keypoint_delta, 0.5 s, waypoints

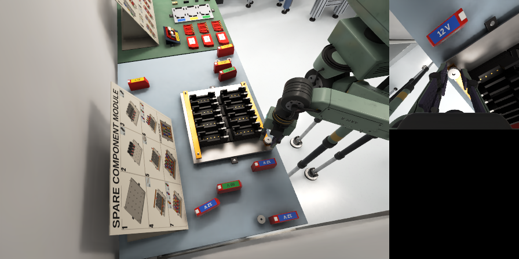R 254 671 337, 0 100 0, -92 0 40, 30. Base. Camera 1596, -1 87 49, 100 2 0

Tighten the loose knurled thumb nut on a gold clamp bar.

R501500500491500551505500449 B500500500
